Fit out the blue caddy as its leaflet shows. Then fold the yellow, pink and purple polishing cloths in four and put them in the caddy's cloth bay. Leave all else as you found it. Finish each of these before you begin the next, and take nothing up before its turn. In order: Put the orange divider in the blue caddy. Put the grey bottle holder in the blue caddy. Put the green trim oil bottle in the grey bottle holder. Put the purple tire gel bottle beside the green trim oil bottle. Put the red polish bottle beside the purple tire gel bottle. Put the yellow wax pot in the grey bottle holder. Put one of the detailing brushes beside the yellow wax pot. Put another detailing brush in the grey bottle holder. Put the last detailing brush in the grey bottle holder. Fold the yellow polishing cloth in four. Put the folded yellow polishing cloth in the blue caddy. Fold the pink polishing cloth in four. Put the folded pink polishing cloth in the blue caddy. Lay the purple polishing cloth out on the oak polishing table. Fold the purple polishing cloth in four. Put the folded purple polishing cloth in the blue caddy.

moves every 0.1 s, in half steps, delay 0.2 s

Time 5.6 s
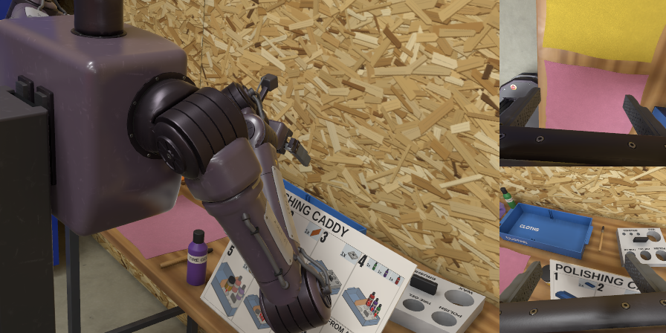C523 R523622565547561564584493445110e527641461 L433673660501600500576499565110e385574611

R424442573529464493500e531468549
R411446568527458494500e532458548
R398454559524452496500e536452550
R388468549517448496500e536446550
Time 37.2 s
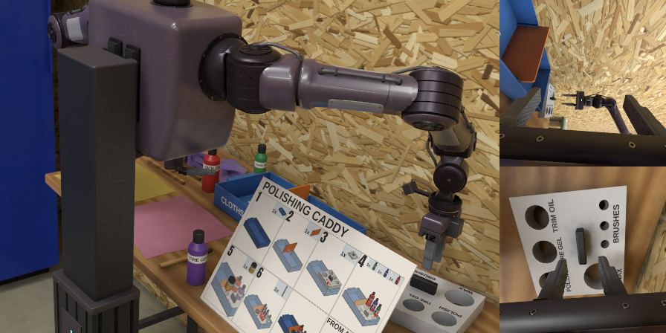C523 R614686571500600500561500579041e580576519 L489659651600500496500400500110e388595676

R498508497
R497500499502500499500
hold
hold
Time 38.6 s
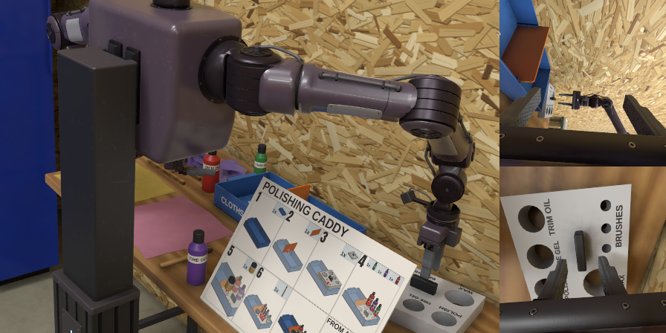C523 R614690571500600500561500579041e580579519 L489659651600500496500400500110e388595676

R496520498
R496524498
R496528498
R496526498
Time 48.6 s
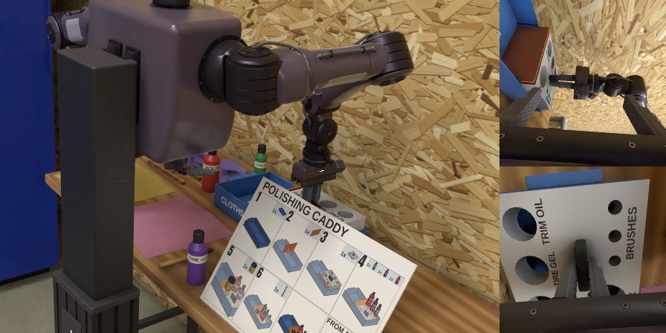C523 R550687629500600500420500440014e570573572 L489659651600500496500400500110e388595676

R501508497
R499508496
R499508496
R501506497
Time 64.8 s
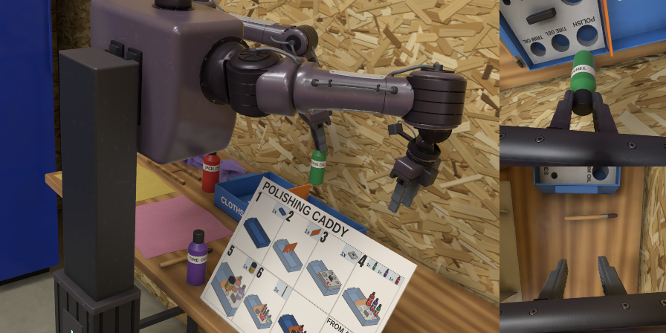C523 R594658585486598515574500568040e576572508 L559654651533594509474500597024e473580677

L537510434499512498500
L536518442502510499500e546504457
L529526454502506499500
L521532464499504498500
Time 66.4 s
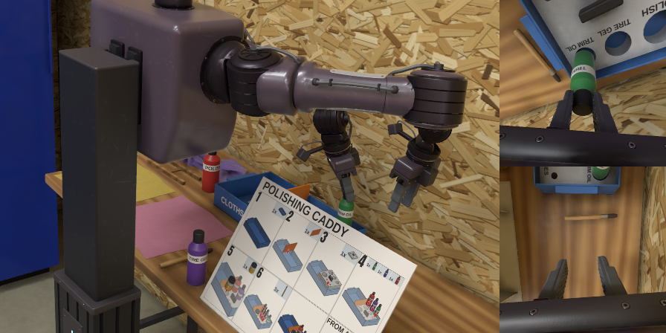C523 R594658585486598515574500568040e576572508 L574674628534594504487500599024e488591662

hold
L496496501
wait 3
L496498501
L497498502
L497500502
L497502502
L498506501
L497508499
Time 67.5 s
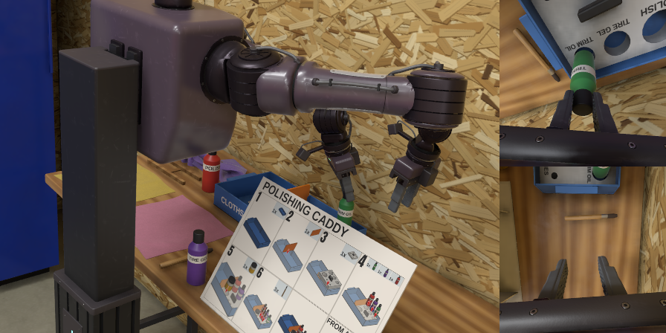C523 R594658585486598515574500568040e576572508 L574675629534594504487500599024e487591662

L496508501
L496508501
L496508501
L497508499
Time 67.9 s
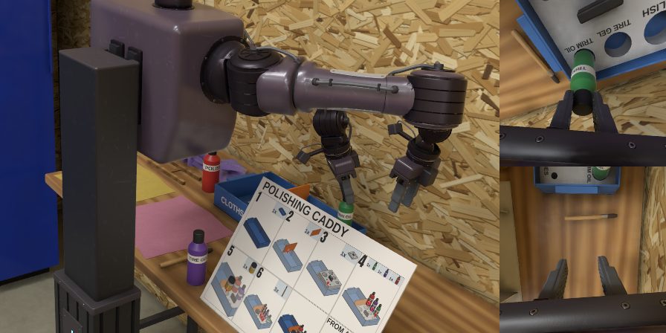C523 R594658585486598515573500568040e576572508 L574677629534594504487500599024e488592662

L497508499
L496508501
L496508501
L496508501
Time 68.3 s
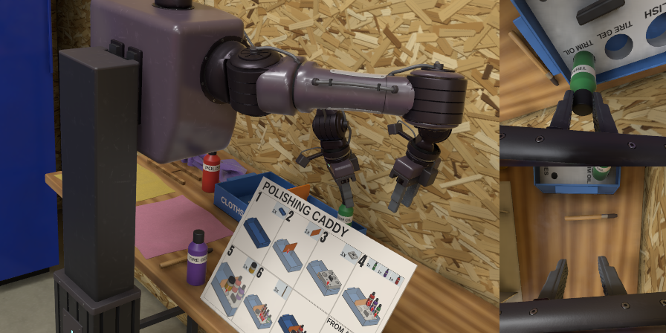C523 R594658585486598515573500568040e576572508 L574679629534594504487500599024e488594661

L497508499
L497506499
L496506498
L496508498
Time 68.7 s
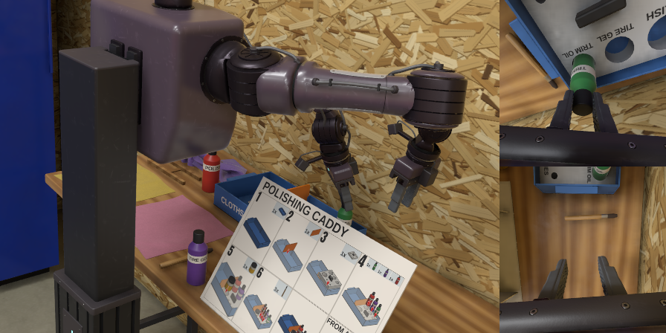C523 R594658585486598515574500568040e576572508 L574681629534594505486500599024e488595661

L496508501
L496508501
L496508501
L497508499
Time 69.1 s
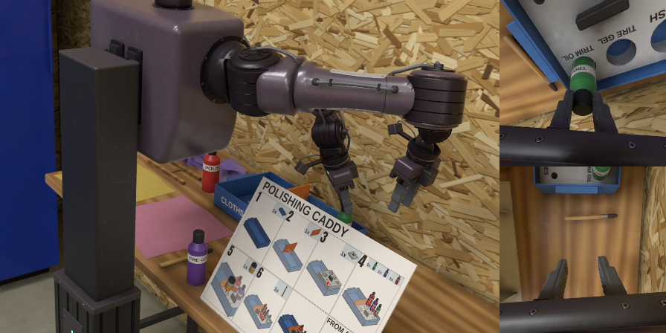C523 R594658585486598515574500568040e576572508 L574684629534594505487500599024e488596660

L497506499
L497506499
hold
L496498501
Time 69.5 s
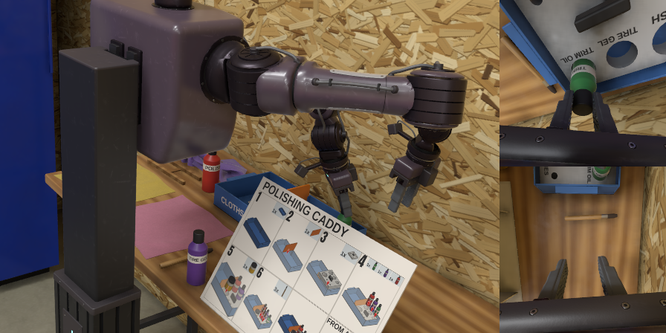C523 R594658585486598515574500568040e576572508 L574685629534594505486500599024e488597659

hold
hold
hold
hold
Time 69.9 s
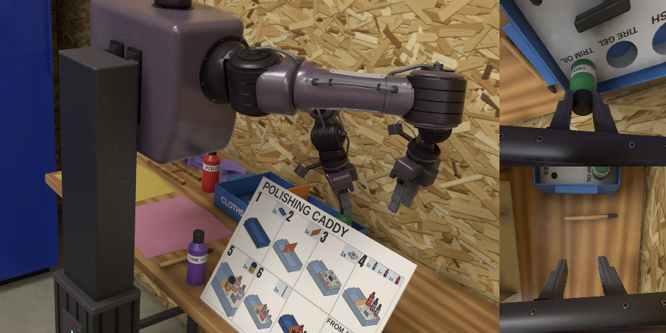C523 R594658585486598515574500568040e576572508 L574685629534594504486500599024e488597660

hold
L497498499500500500526
hold
hold
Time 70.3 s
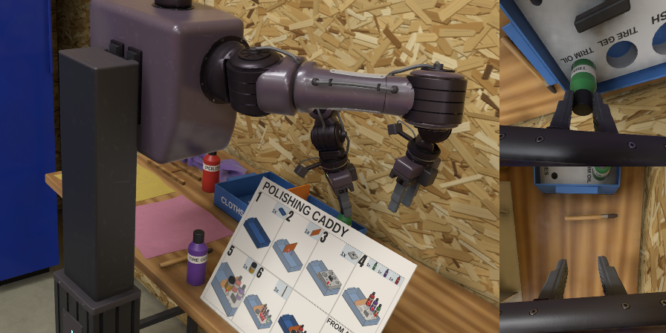C523 R594658585486598515574500568040e576572508 L574685629534594505486500599024e488597660

hold
hold
hold
hold
hold
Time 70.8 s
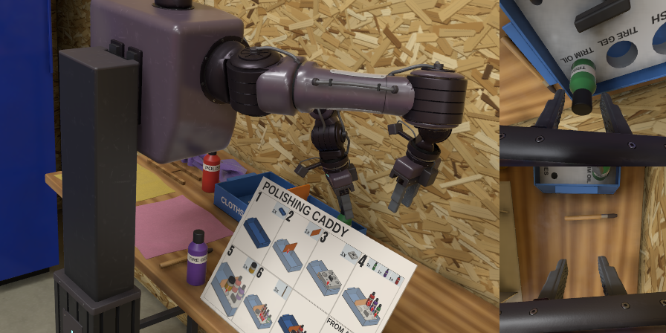C523 R594658585486598515574500568040e576572508 L574685629534594505486500599050e488597660

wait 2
L493492500
L490482500
L487472499
L483466500500502500500
L474462498500506500500
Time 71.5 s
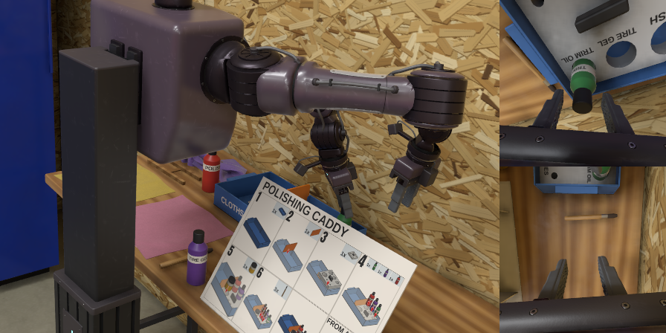C523 R594658585486598515573500568040e576572508 L574684629534594505487500599050e487596661

L462462497500508500500
L452466497501514497500
L443472495501520497500
L433478494498526497500e456484542
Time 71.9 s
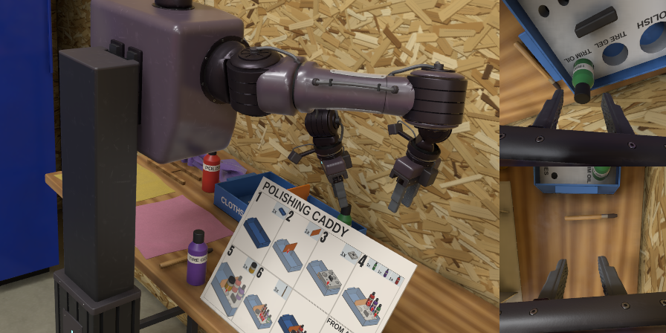C523 R594658585486598515573500568040e576572508 L567675628535594503492500600050e481592668

L425484493498532497500
L421488493498534497500
L421488493498532497500
L422486492499532496500
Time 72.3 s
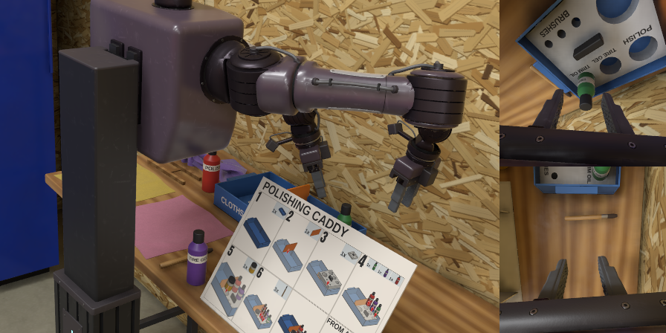C523 R594658585486598515573500568040e576572508 L552671627537593494513501599050e469590679

L422486492499534496500
L421488493498534497500
L421488493498532497500e434486523
L423490490499532498500
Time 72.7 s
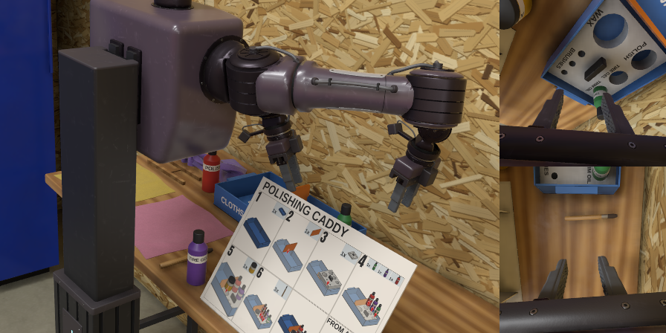C523 R594658585486598515574500568040e576572508 L535668625538591484538500593050e453588686

L427490485499532498500
L431494477498534497500
L435496469498534497500
L441498460499532498500
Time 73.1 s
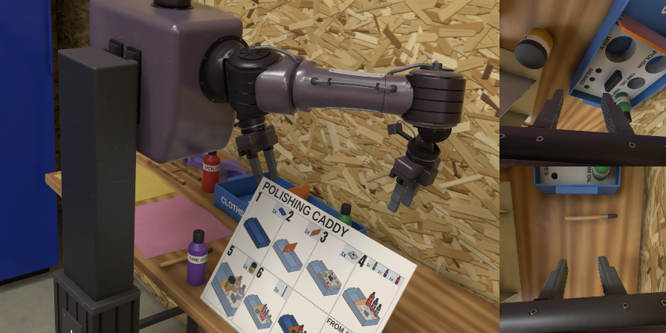C523 R594658585486598515574500568040e576572508 L519666623534590474560500580050e440586690

L447500454499532498500
L450502447498534501500e510498500
L452504443498534501500
L455504444499532498500
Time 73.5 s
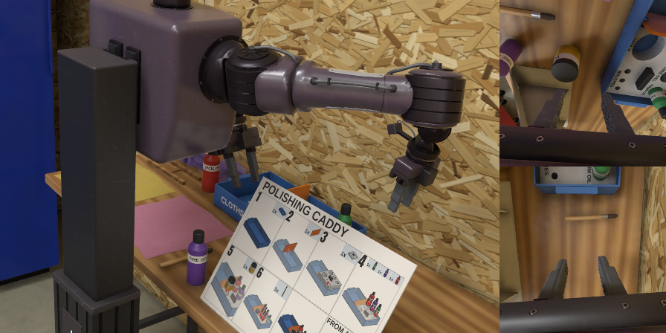C523 R594658585486598515574500568040e576572508 L507666613528589465578500562050e438587690

L452504443499532498500
L452504443499534498500
L452504443497532499500
L453506445498530501500e541508489
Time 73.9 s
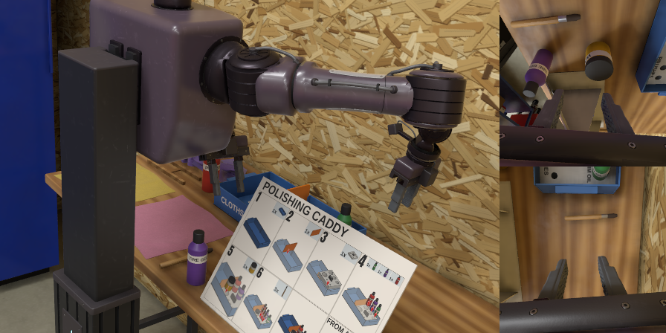C523 R594658585486598515574500568040e576572508 L497667601519589458591500540050e444589689

L455508448500530500500e544510487
L463512453499526498500e537516487
L469516458497520499500e534520482
L479518469500514500500
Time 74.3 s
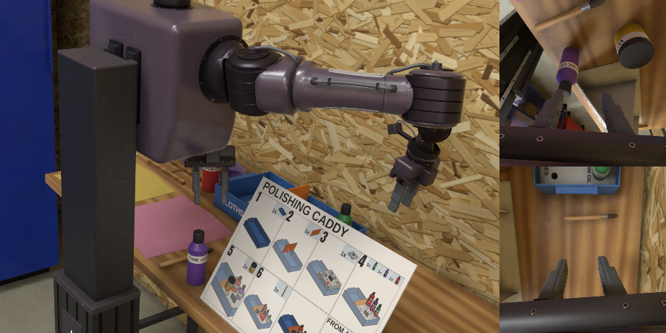C523 R594658585486598515574500568040e576572508 L487669589508589455598500518050e453592686

L484516477500510500500
L490514485
L496512491
hold
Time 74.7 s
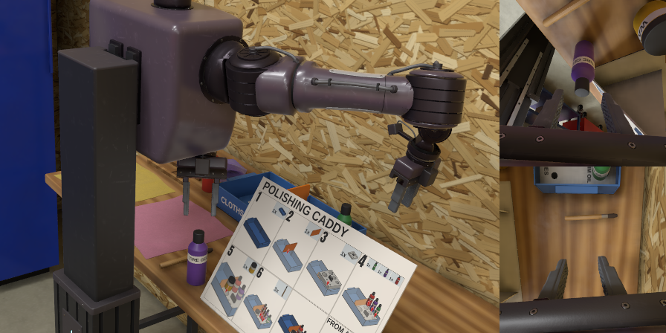C523 R594658585486598515574500568040e576572508 L483672582504588453600500508050e458596683

L497502499
hold
hold
hold
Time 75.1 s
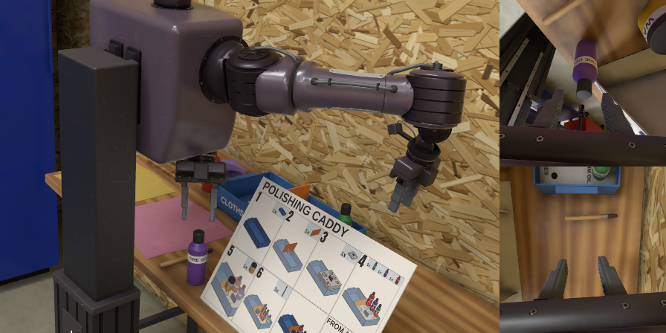C523 R594658585486598515573500568040e576572508 L483674581504588453600500508050e458597683

hold
L498500501
hold
hold
L497500499
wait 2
L498504497
L498508494
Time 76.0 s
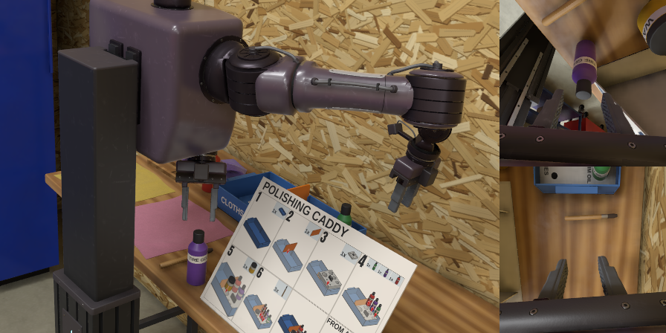C523 R594658585486598515574500568040e576572508 L483674581504588453600500508050e458597683

L499512491
L498516489500500500497
L498520487
L500524486
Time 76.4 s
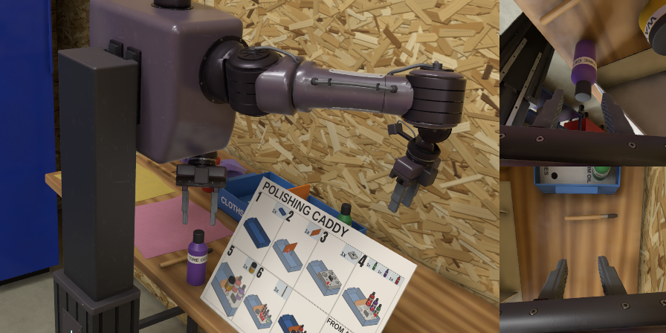C523 R594658585486598515574500568040e576572508 L484677579503588453600500508050e459600681

L500522486
L499518488
L499514491
L498510494
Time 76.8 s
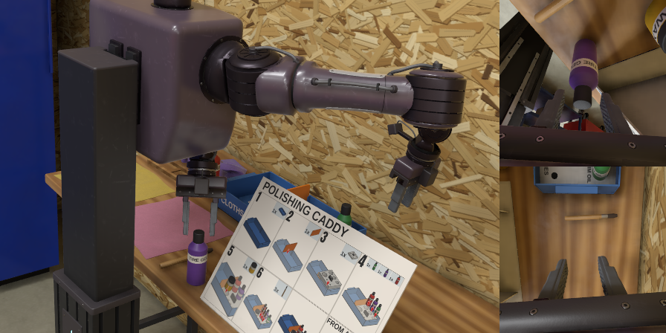C523 R594658585486598515574500568040e576572508 L484682576503588453600500508047e462604679

hold
L497500499
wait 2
L497500499499500498460
L497500499499500498460
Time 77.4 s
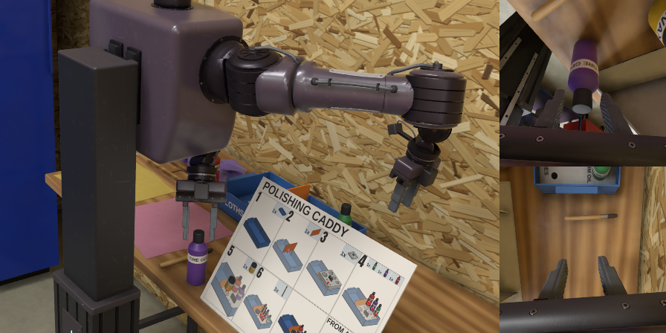C523 R594658585486598515574500568040e576572508 L484683576504588453600500508047e462605678

L496498501500500500460
L497498499500500500460
L497500499500500500470
hold
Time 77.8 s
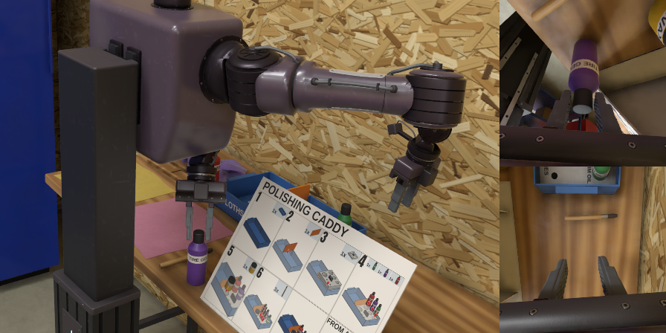C523 R594658585486598515573500568040e576572508 L484683576504588453600500508024e461605678

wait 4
L498496501
L498490504
L500484507
L501480512500498500500
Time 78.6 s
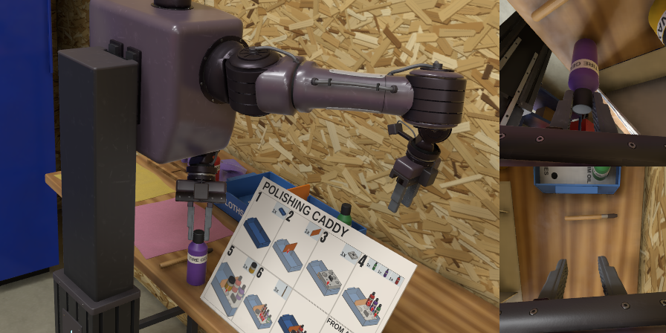C523 R594658585486598515574500568040e576572508 L484683576504588453600500508024e461605678

L503474519500494500500
L509468528499488498500
L514468539499482498500e466462525
L518470548500478500500e461462524
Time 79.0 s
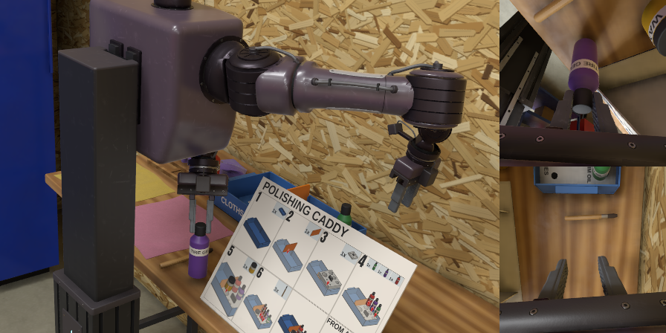C523 R594658585486598515574500568040e576572508 L486678579505588453599500511024e458600682

L524468556500472500500
L528468563500468500500
L529470565500466500500
L529470565500466500500
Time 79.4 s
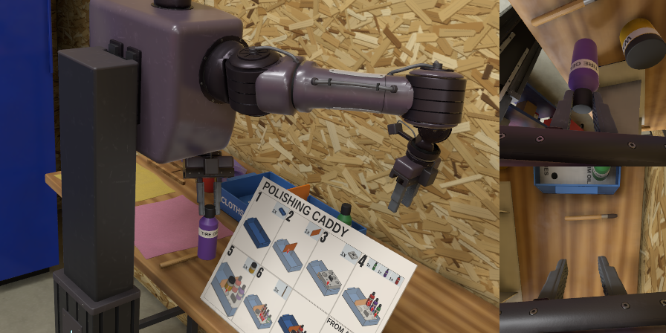C523 R594658585486598515573500568040e576572508 L491671591514588455595500530024e447593688

L530470566500466500500
L532470565502466499500
L538474559502466499500e472474505
L546478551500468500500e489480505
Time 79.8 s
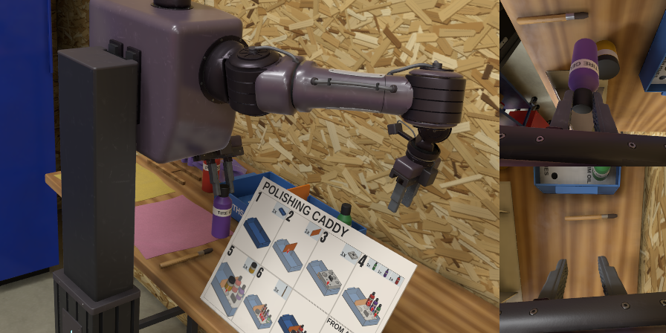C523 R594658585486598515573500568040e576572508 L498665606525588460584500554024e434587690

L558482546500468500500e508488502
L566488540500468500500e524492500
L574492534502470499500
L578494529502472499500
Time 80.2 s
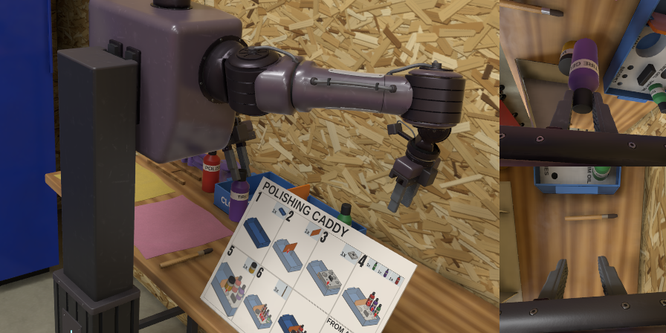C523 R594658585486598515574500568040e576572508 L510660617534588468568500573024e436584690

L580494528500472500500
L580494528499470498500
L578494529501470497500e553498486
L577494532502470499500e556496483
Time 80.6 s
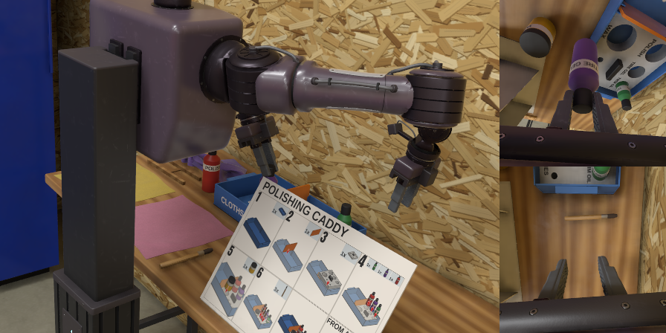C523 R594658585486598515574500568040e576572508 L528659624540588477550500587024e447585689

L577494535500472500500e552494484
L574494534499472498500
L571494537502472499500
L566496537502472499500
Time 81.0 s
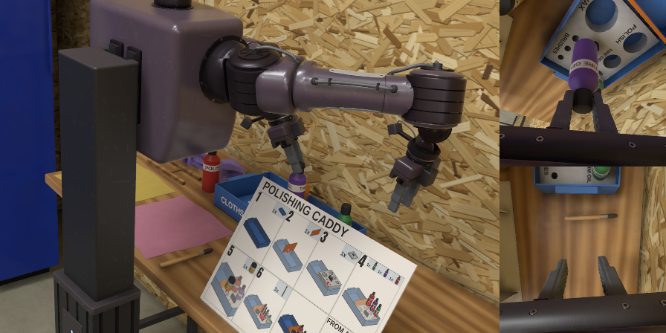C523 R594658585486598515574500568040e576572508 L544659630544588485532500595024e456584686

L557502534499476498500
L543510528499482498500
L528516520500488500500
L518522512502492499500
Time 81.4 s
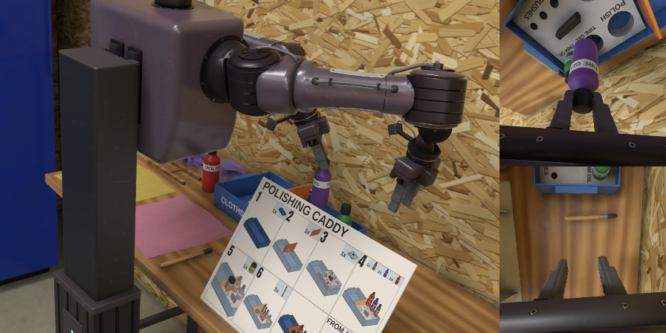C523 R594658585486598515573500568040e576572508 L561659639547588495510500600024e467585681

L507528507
L498532501500498500500e507510496
L496530501
L496524501
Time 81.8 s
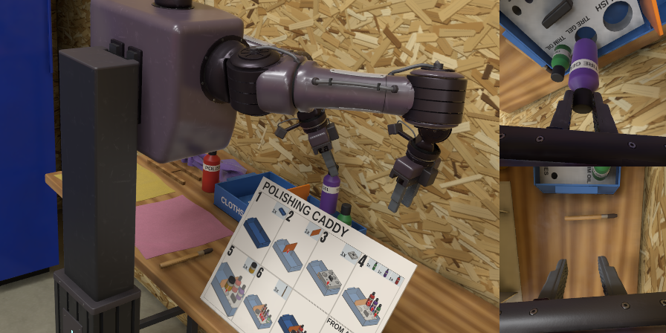C523 R594658585486598515574500568040e576572508 L565665641547588498505499600024e469588679

L496518501
L497510499
L497504499
hold
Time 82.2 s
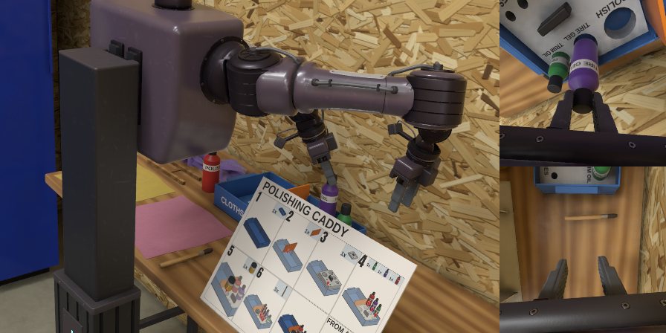C523 R594658585486598515574500568040e576572508 L565671641547588498504500600024e469590678

hold
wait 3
L496498501
L496500501
L496504498
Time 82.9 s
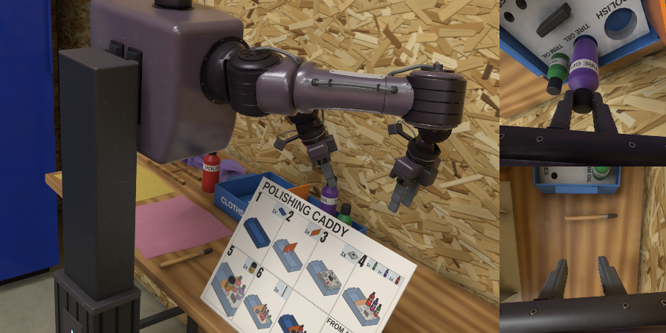C523 R594658585486598515574500568040e576572508 L565672641547588498504500600024e469590678

L497506499
L497508499
L497508499
L497508499
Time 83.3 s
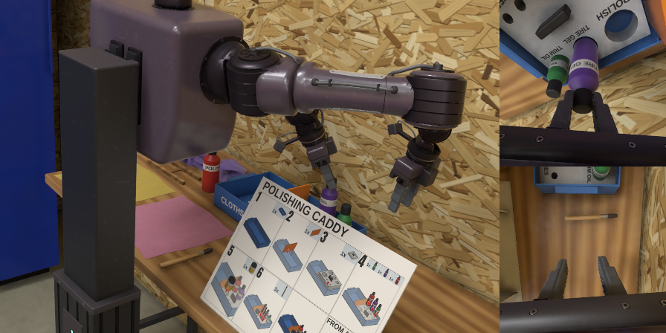C523 R594658585486598515573500568040e576572508 L565673641547588498504500600024e469591678

L497506499
L494508499
L494508499
L496508501
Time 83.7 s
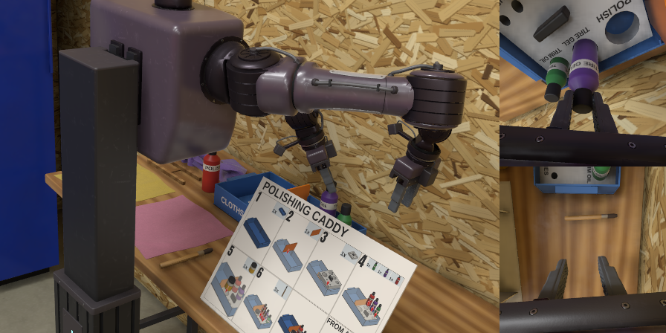C523 R594658585486598515573500568040e576572508 L565676641547588498504500600024e470593678

L497508499
L497508499
L498508501
L496508501
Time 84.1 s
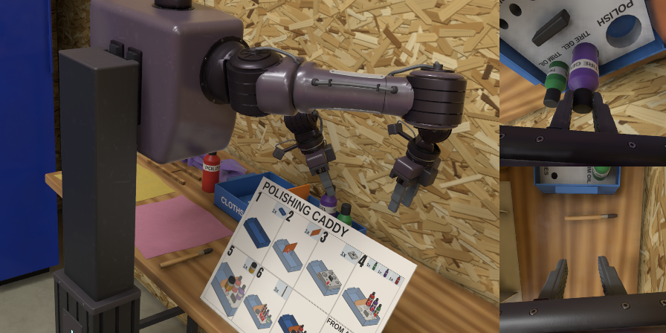C523 R594658585486598515573500568040e576572508 L565678641547588498504500600024e470594678

L494508499
L496508501
L497508499
L497508499
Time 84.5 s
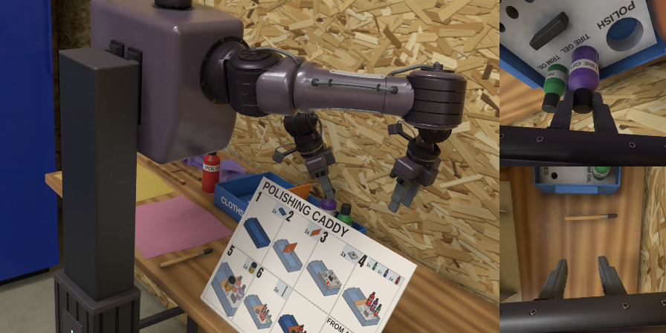C523 R594658585486598515574500568040e576572508 L565681641547588498504500600024e470595677

L497506499
L496506501
L497508502
L498498501
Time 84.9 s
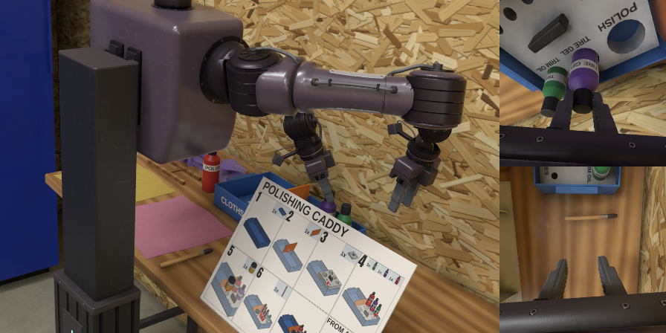C523 R594658585486598515574500568040e576572508 L565682641547588498504500600024e470596677

hold
hold
hold
L496498501
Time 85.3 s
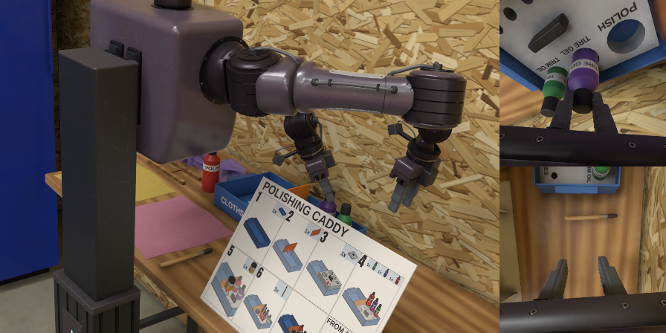C523 R594658585486598515573500568040e576572508 L565682641546589498504500600024e470596677

hold
L496498501500500500526
hold
hold
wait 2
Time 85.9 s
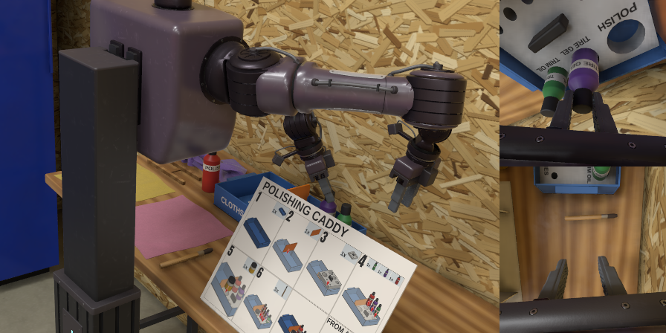C523 R594658585486598515574500568040e576572508 L565682641547588498504500600024e470596677

hold
hold
hold
hold
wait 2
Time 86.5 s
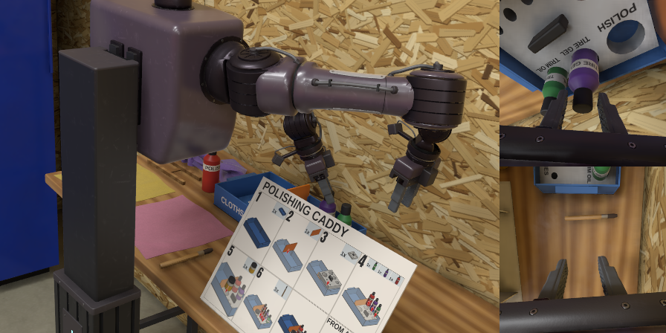C523 R594658585486598515574500568040e576572508 L565682641547588498504500600050e470596677

hold
L496492501
L490484500
L484476501
L479470502
